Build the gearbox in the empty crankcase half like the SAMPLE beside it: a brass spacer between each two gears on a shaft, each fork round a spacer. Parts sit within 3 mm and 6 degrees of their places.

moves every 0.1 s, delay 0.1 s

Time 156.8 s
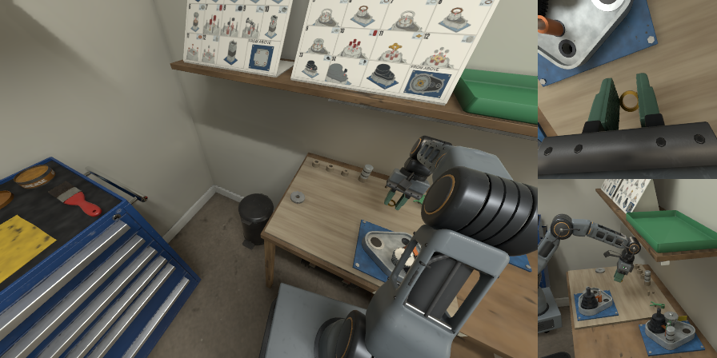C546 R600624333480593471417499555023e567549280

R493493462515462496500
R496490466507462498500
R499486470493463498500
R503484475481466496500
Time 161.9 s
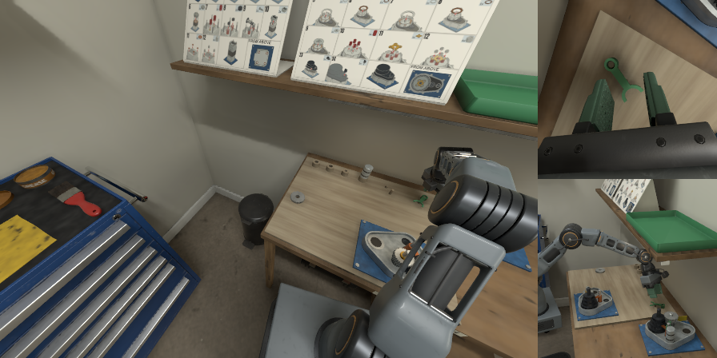C546 R655632354539592507520499402037e582562289

R513508515500495501500
R506504507
hold
hold
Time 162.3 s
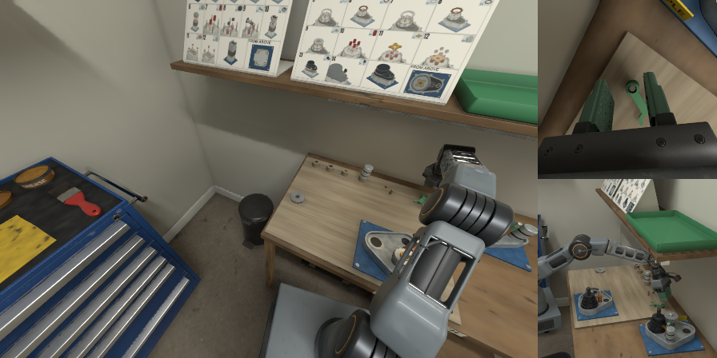C546 R661636362536593510528500404037e588573294

hold
R501511500
R501522499
R501524499
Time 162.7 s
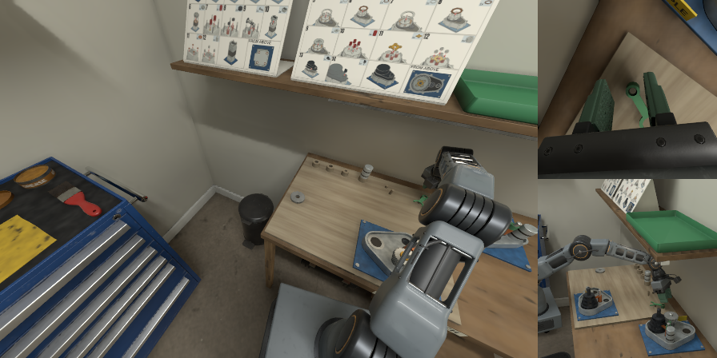C546 R662639362536593510528500404037e588574294

R500518499
R500509499
hold
R500500500
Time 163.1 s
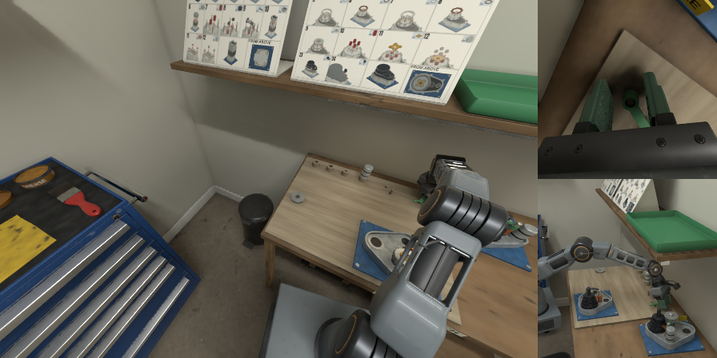C546 R662646361536593510528500404037e589576295

hold
hold
R500500500500500500463
hold
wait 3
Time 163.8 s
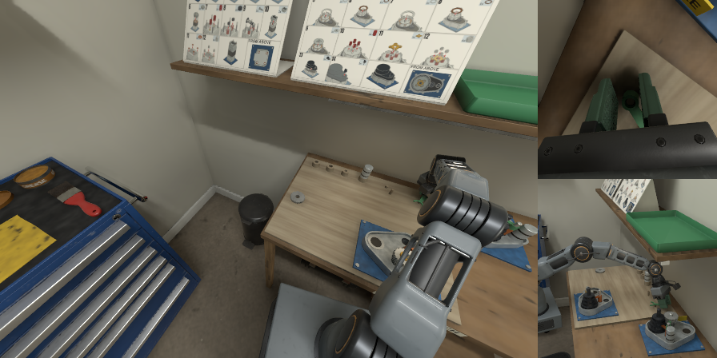C546 R662646361536593510528500404023e589576295

hold
hold
hold
R499493499
R497482497
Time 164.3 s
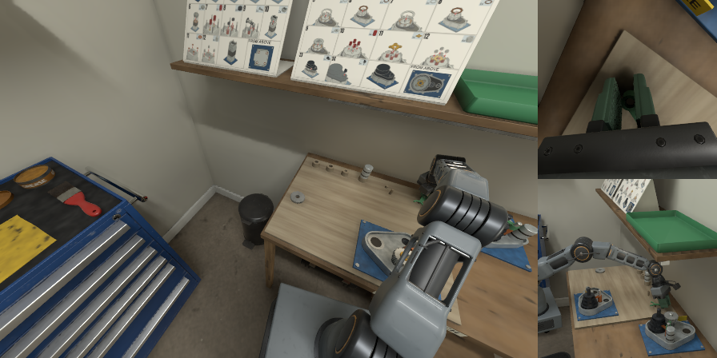C546 R662646361536593510528500404017e589576295

R489477488
R477479475
R470482467
R468483465500500500500
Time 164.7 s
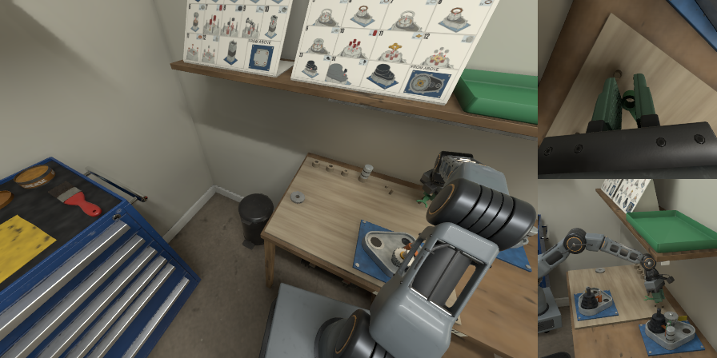C546 R655637354536593511528500404017e584565290

R468483465
R468484465
R468483464
R468482464
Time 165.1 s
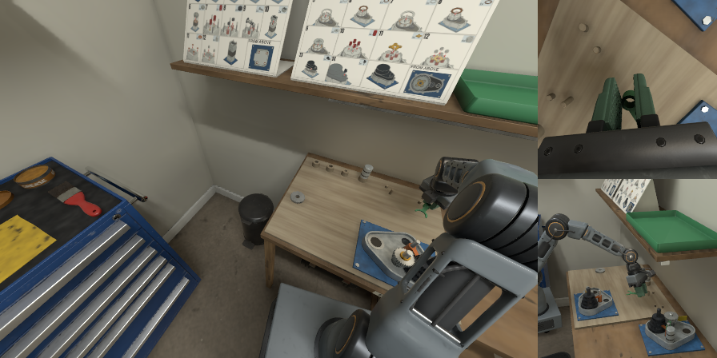C546 R640629338536592511529500404017e572549276

R468482465
R468483465
R468486464
R467490464
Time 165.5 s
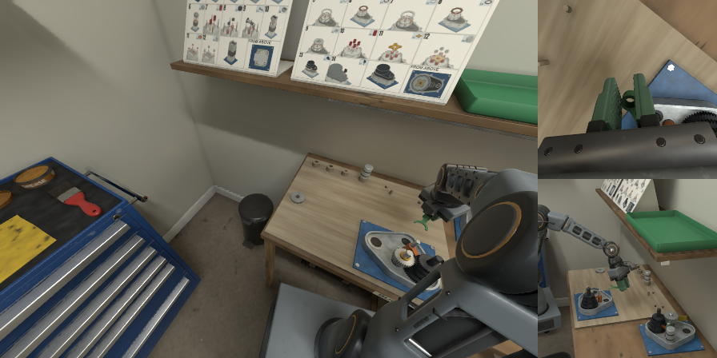C546 R626621323537592511529500404017e559540261

R469494466
R472498470
R478500476
R485501484
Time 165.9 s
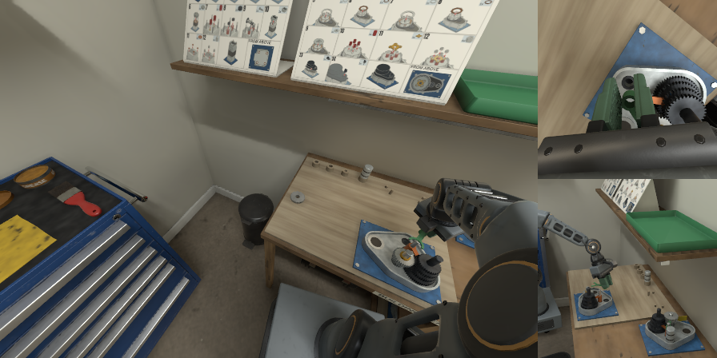C546 R613619309536592511529500404017e546536246

R492501491
R497501497
hold
R500500500
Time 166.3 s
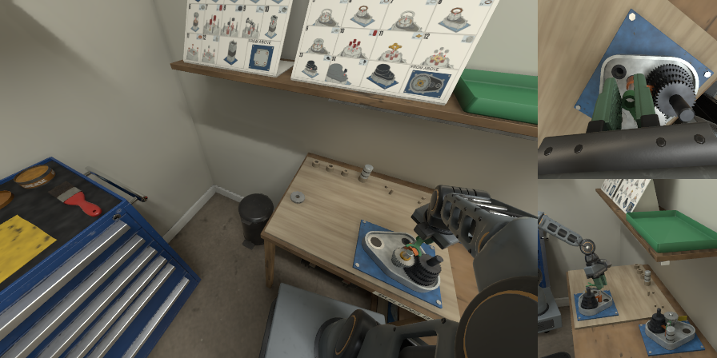C546 R609620305536593511528500404017e542537241

hold
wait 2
R501502500500501501500
R501504500
R501506500500501501500
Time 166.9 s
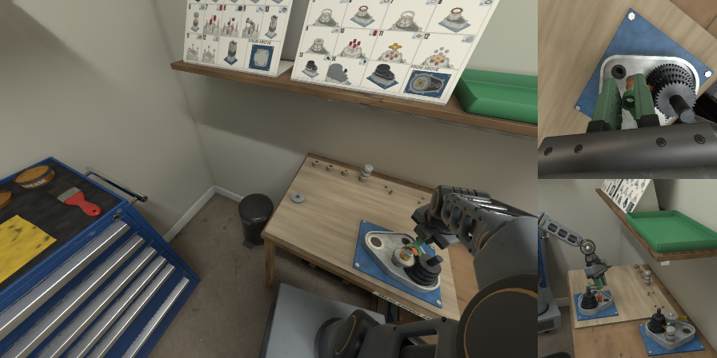C546 R610620305535593510528500404017e542537241

R500506500
R500506500
R500505500
R500503500
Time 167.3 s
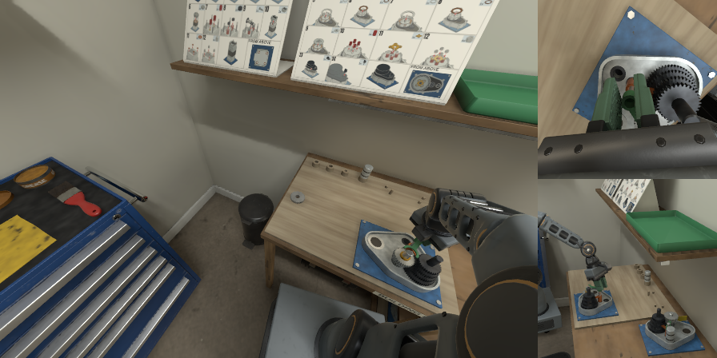C546 R610623305535593510527500404017e543536243

hold
hold
R500508500
R500515500
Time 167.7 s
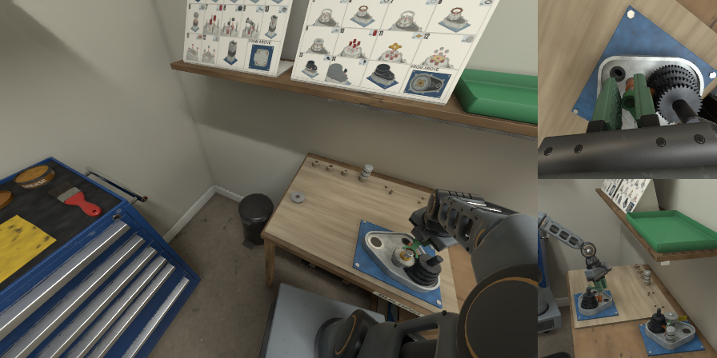C546 R610624305535593510527500404017e543536243

R500514500
R500508500
R500504499
hold
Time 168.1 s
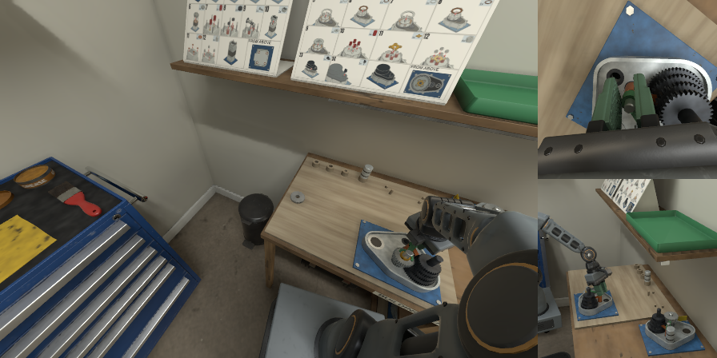C546 R610629305535593510527500404017e545536246

R500500500
hold
R500500500500500500520
R500499500
hold
R500498500
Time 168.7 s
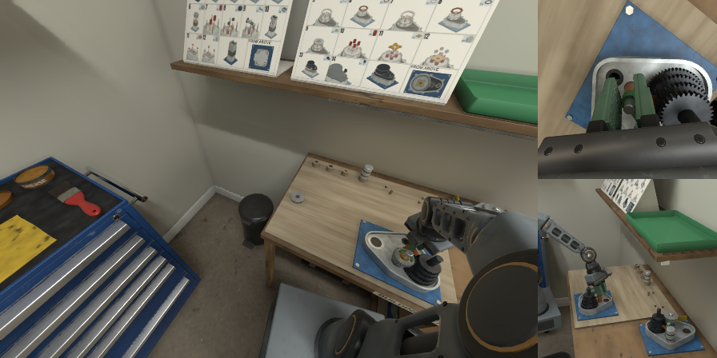C546 R610629305535593510527500404020e545536246

R499496500
R497488499
R492478498
R478474498500501500500
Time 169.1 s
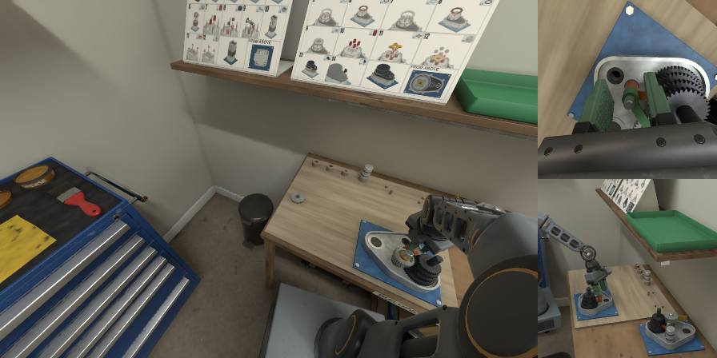C546 R609626305535593510527500404037e544536244

R464476500500503499500
R457487510500507497500
R457500522501510495500
R460509529501511494500
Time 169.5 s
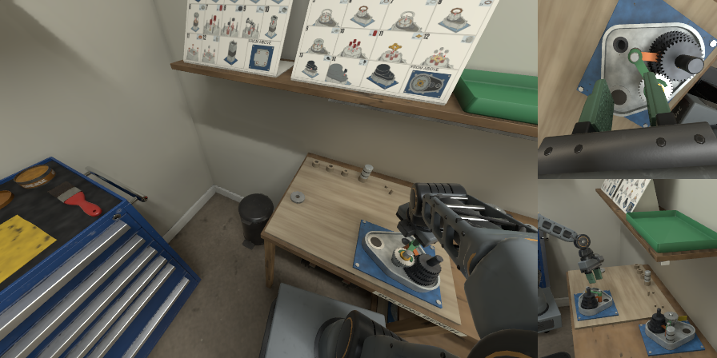C546 R596617307538592508522500402037e539537234

R461511531501512494500
R461512532501512494500
R461513533501512494500
R461513533500512494500
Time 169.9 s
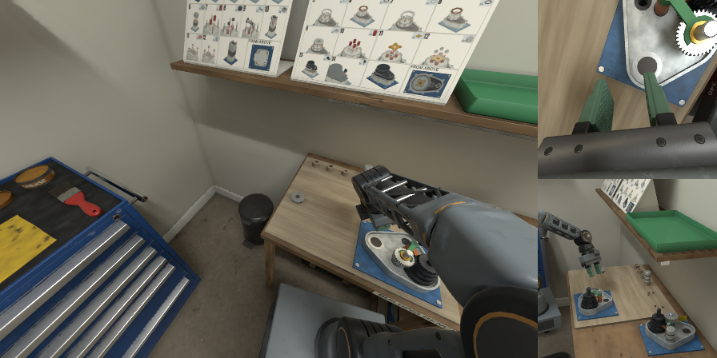C546 R578621320548588502504500400037e544536244

R461513533500512495500
R461513533499512494500
R461513532499512494500
R461513532499512494500
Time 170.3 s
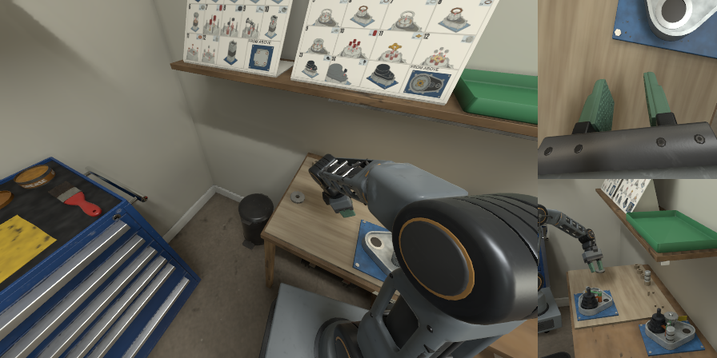C546 R561626334556582492486500401037e541540266

R461513532499512494500
R462513532498511494500
R463512531498511495500
R467511528498510495500
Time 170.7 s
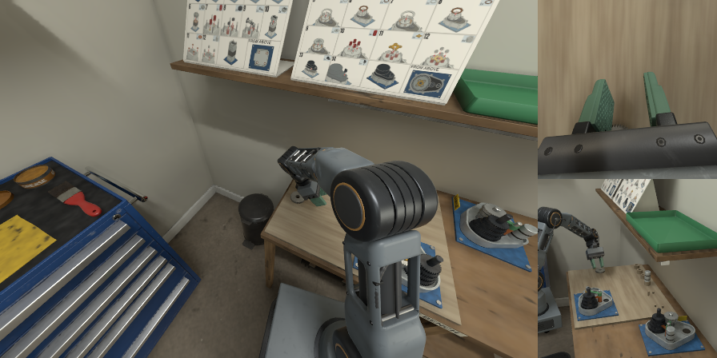C546 R544631348561576479468500405037e532551287

R471510525498509496500
R478507519499507497500
R486504512500504498500
R494502505500502499500
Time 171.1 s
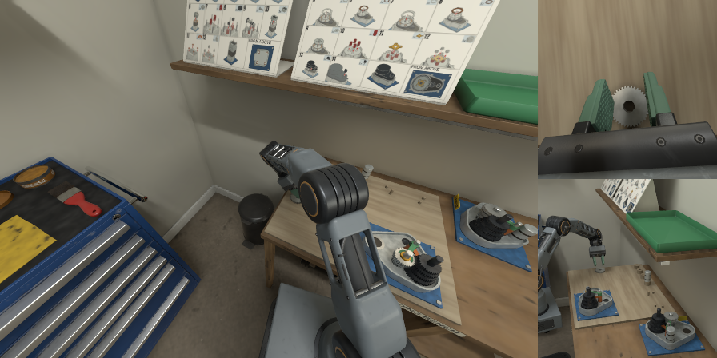C546 R531635359563571468455500411037e525565301

hold
hold
hold
R500500501500500500536
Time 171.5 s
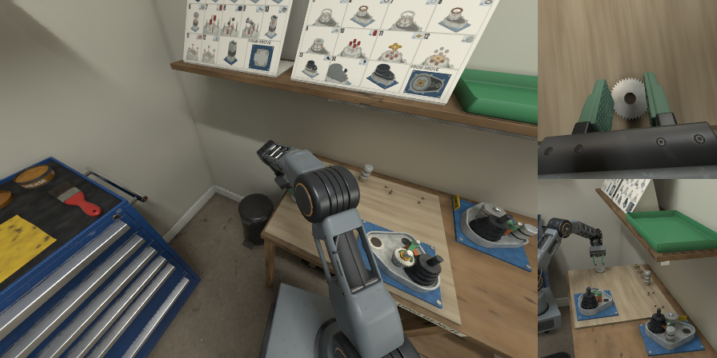C546 R530636361563570467454500411037e524567303

hold
hold
hold
hold
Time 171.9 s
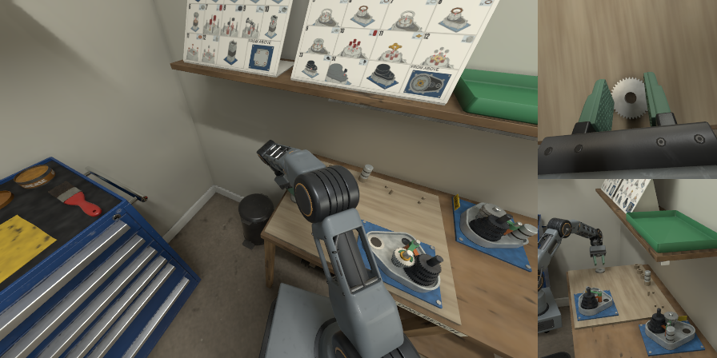C546 R529636361563570467454500411039e523567303

hold
hold
hold
hold
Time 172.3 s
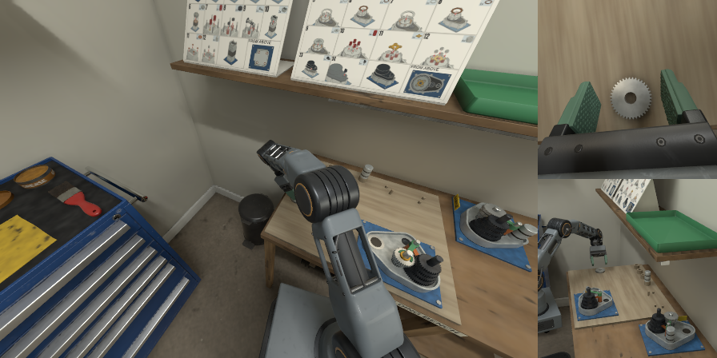C546 R529636361563570467454500411073e523567303

hold
R501502500
R502511501
R503520501
R502520501
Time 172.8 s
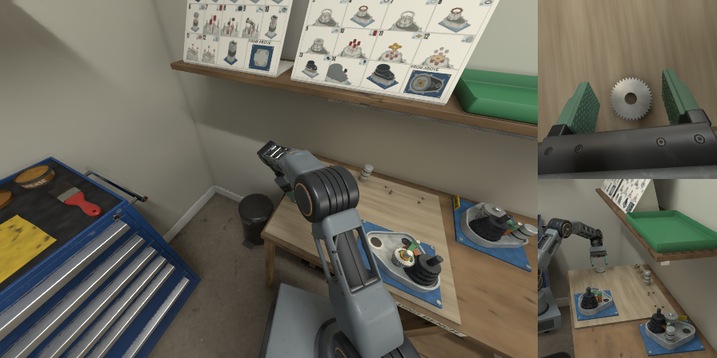C546 R530638361563570467454500411073e523568304

R500516501
R500509500
hold
hold
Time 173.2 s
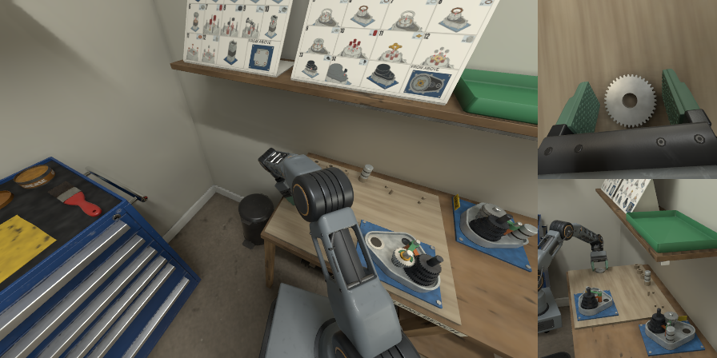C546 R530645361563570467454500411073e523571305

hold
R500500500500500501460
R500500500500500501460
R500500500500500500460
R500500500500500500460
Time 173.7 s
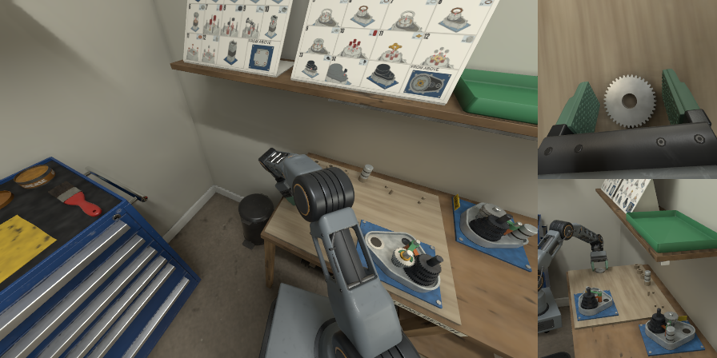C546 R530645361562571467454500411071e523571306

R500500500500500500460
R500500500500500500490
R501498500500500500490
R504488497500500500490
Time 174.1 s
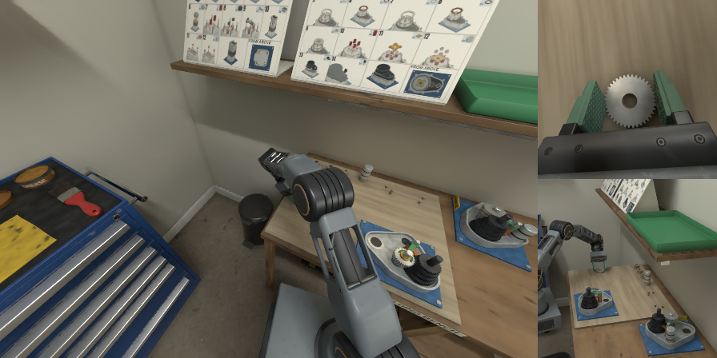C546 R530645361563571467454500411056e523571306

R509478491
R520476479
R531479469
R535480465
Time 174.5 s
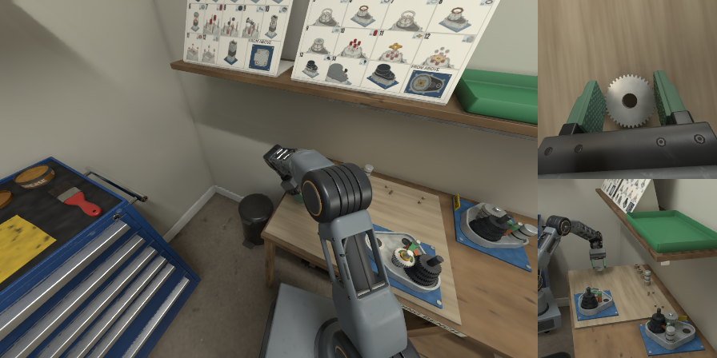C546 R537637354562571467454500411056e526563300

R536481464
R536481464
R536481464
R536480464
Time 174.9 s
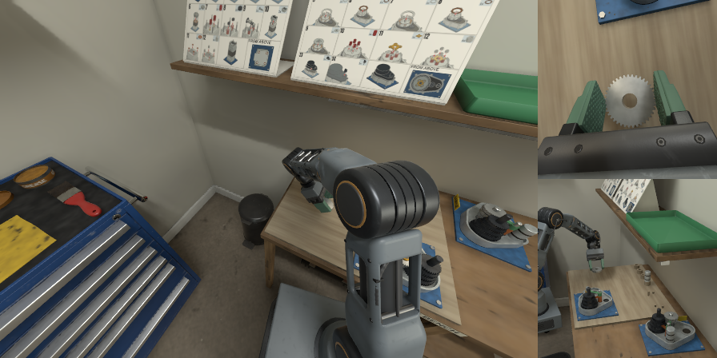C546 R553628339562571467454500411056e535549286

R535480464
R535480464
R535480465
R536481464
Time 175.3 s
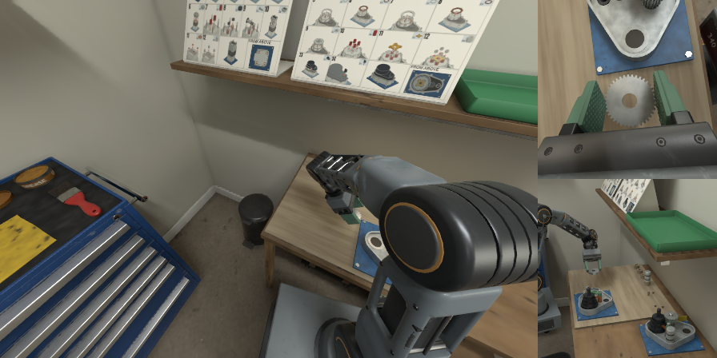C546 R568620322562571467454500411056e542540269

R536483464
R536489464
R537496464500500499500
R534502466
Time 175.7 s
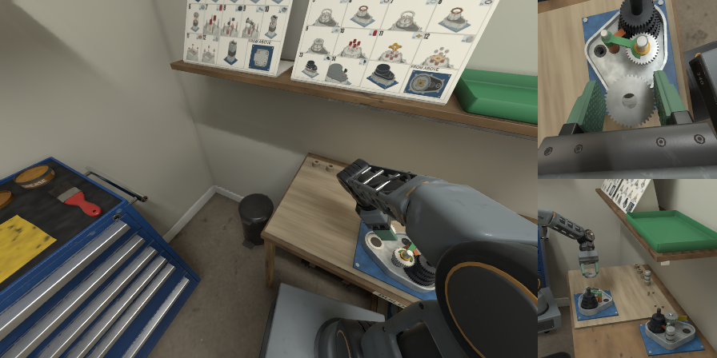C546 R584614306562571467454500411056e545537251

R529506471
R521506479
R514505487
R507502494
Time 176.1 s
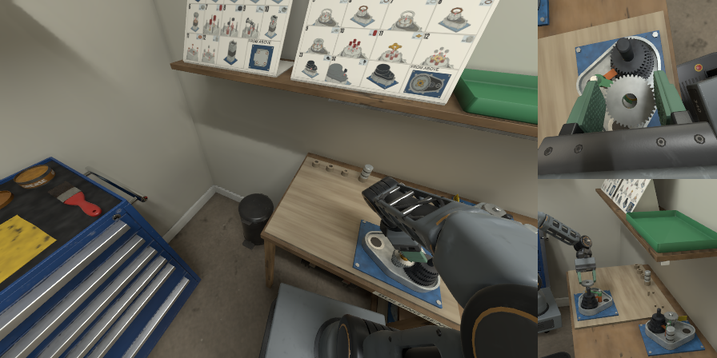C546 R595617295562571467454500411056e543537242

hold
hold
R500500500
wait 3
R500501500
R500503500
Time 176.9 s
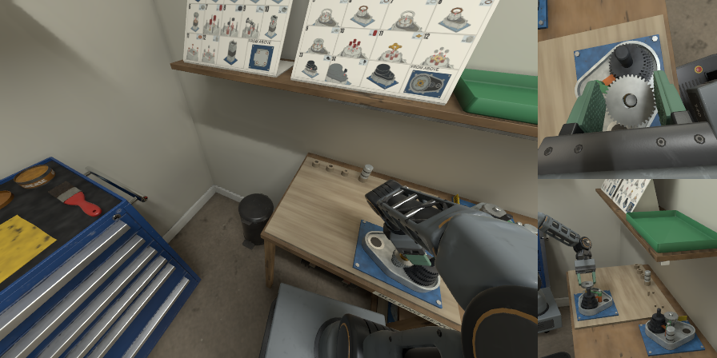C546 R596617294563571467454500411056e543537241

R500506500
R500509500
R500510501
R500510500
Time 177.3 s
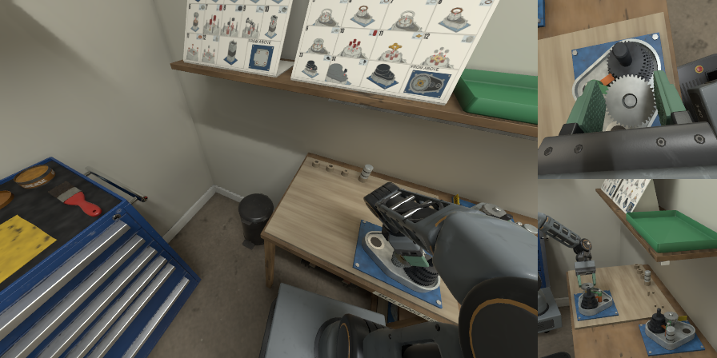C546 R596620294563571467454500411056e544536243

R500509500
R500507500
R500504500
hold
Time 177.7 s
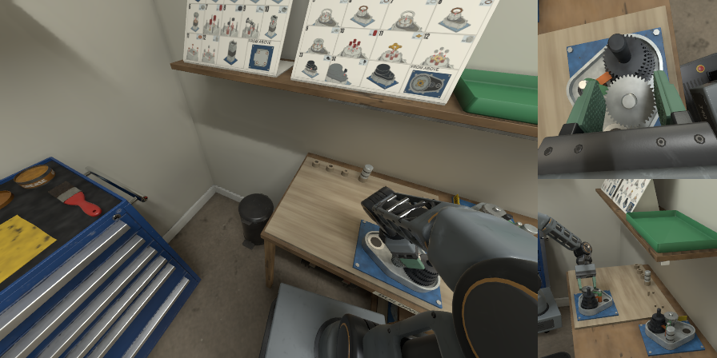C546 R596624294563571467454500411056e545536246

hold
R500499500500500500510
R500499500500500500508
R500498500
R500496501
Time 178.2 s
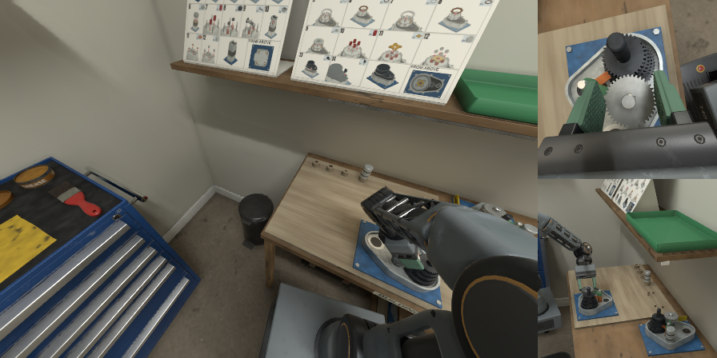C546 R596625294562571467454500411056e545536246

R500487502500499500500
R501477506500498500500
R503477522501494502500
R505483540501490504500
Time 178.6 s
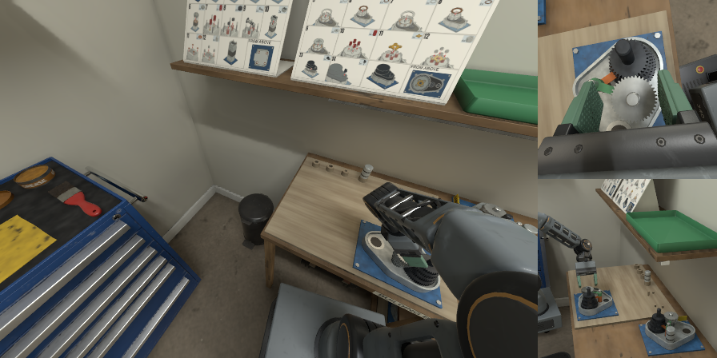C546 R597619295563571468455500411064e544536243

R506494550502488505500
R506502552502487505500
R507505554502487505500
R507505554502487505500
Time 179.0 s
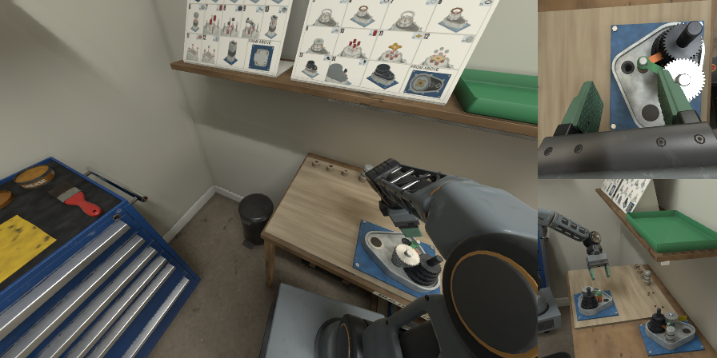C546 R599615315562576481471500404064e547537253

R507505555501486505500
R507505554501486505500
R506506555501486506500
R506506555501486506500
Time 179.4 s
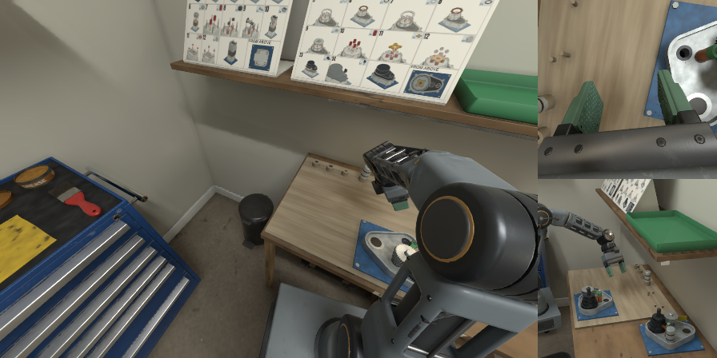C546 R603617339558581494491499400064e551540268

R506506554500486506500
R507505554500487505500
R506506554500487505500
R506506552500487505500
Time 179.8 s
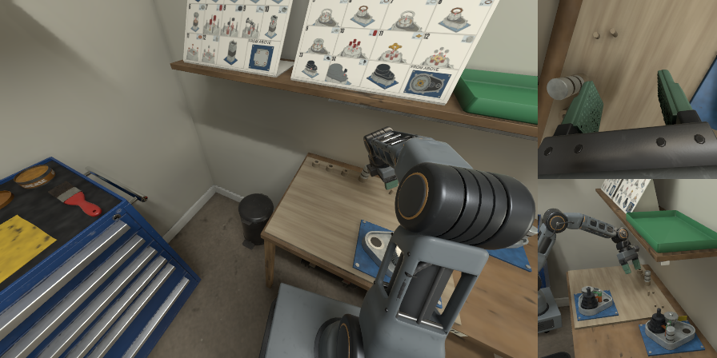C546 R606620363551586505511499401064e556548284

R505506548500488505500
R505505542500489504500
R504504531499492503500
R502503520500495502500
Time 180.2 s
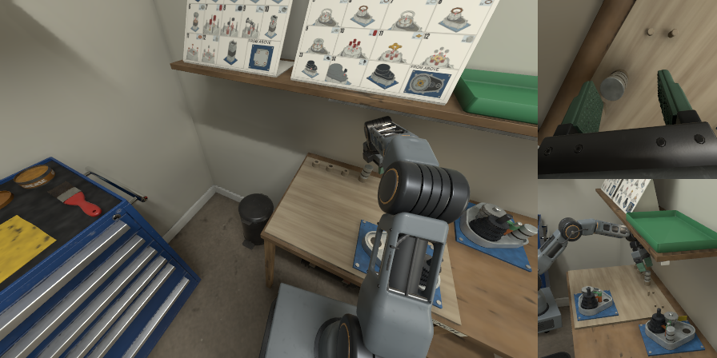C546 R608622384542590513529500404064e561561298

R501502510
R501500503500499500500
hold
hold
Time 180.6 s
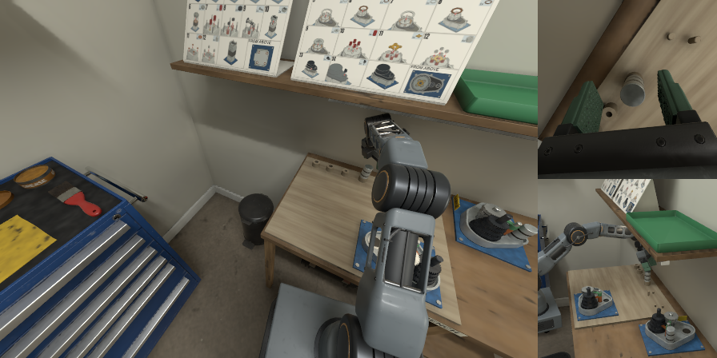C546 R609623390540591514534500406064e563566303

R501511499500500500486
R501522500
R502524500
R501517500
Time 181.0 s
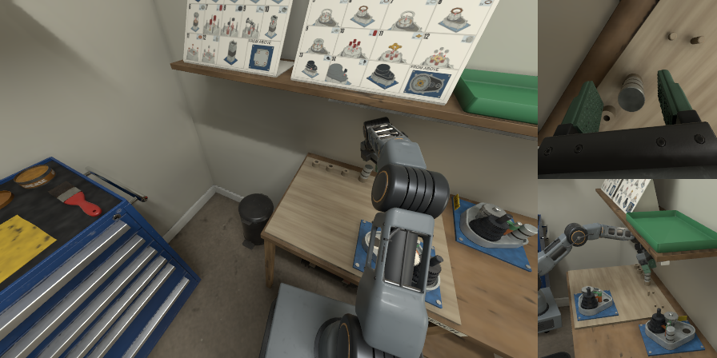C546 R609628390540591514534499406064e563567303

R501509499
R500503500
hold
hold
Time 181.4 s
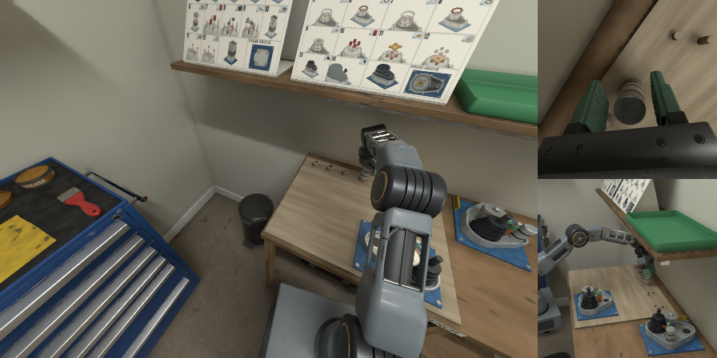C546 R609632390540591514534500406050e563568304

hold
R500500500500501500460
R500500500500501500460
R500500500500500500460
hold
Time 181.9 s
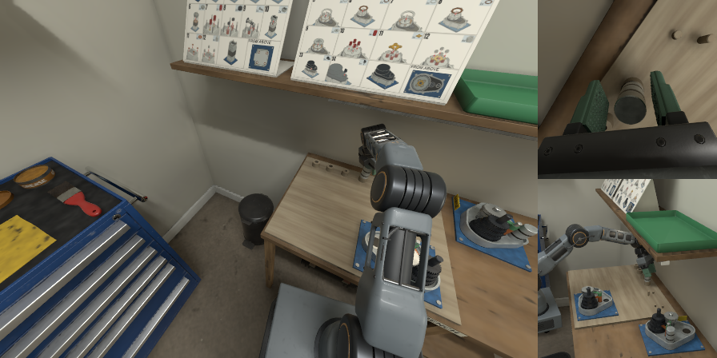C546 R609632390540591514533499406047e563568304

R500500500501500500460
R500500500500500500466
hold
hold
